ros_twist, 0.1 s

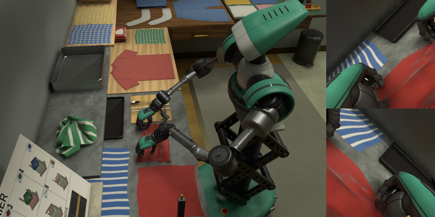R 551 -113 14, 3 0 -100, 99 11 3, 0, tips 16 43 121, 21 56 124, 4 57 124, -12 55 122, -28 56 109. L 546 85 42, -1 0 -100, -98 22 1, 30, tips 15 -25 124, 21 -69 125, 4 -69 125, -13 -70 122, -27 -71 109. Base. Camera 544 1078 1210, -6 -75 -66, -100 8 0

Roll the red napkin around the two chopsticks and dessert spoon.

right_twist: {linear: {x: 0.002, y: -0.001, z: 0.027}, angular: {x: 0.00, y: 0.00, z: 0.00}}
right_gripper: {position: 0.001}
right_thumb: {thumb_x: -0.003, thumb_y: 0.012, thumb_z: 0.005}
right_index: {index_x: 0.002, index_y: -0.011, index_z: 0.000}
right_middle: {middle_x: 0.000, middle_y: -0.012, middle_z: 0.000}
right_ring: {ring_x: 0.000, ring_y: 0.000, ring_z: 0.000}
right_little: {little_x: 0.000, little_y: 0.000, little_z: 0.000}
left_twist: {linear: {x: 0.000, y: 0.000, z: 0.000}, angular: {x: 0.00, y: 0.00, z: 0.00}}
left_gripper: {position: 0.030}
left_thumb: {thumb_x: 0.000, thumb_y: 0.000, thumb_z: 0.000}
left_index: {index_x: 0.000, index_y: 0.000, index_z: 0.000}
left_middle: {middle_x: 0.000, middle_y: 0.000, middle_z: 0.000}
left_ring: {ring_x: 0.000, ring_y: 0.000, ring_z: 0.000}
left_little: {little_x: 0.000, little_y: 0.000, little_z: 0.000}
cmd_vel: {linear: {x: 0.000, y: 0.000}, angular: {z: 0.00}}
